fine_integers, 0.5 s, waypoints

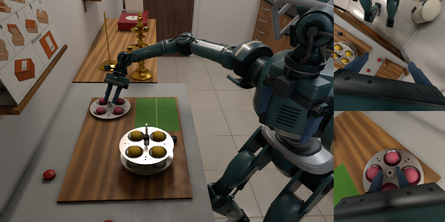R 518 -573 59, 54 41 -74, 60 -80 0, 35. L 308 170 391, 0 0 -100, 0 100 0, 110. Base. Camera 740 453 729, -37 -72 -58, -90 44 3
51776,-57346,5920,-25906,-8659,-10058,3546,30848,17017,39104,0,-31408,-1,11000,0,0,0

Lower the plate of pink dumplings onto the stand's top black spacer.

51813,-57283,4278,-25846,-8764,-10034,3546,30853,17011,39103,1,-31407,-2,11000,-13,-3,-1
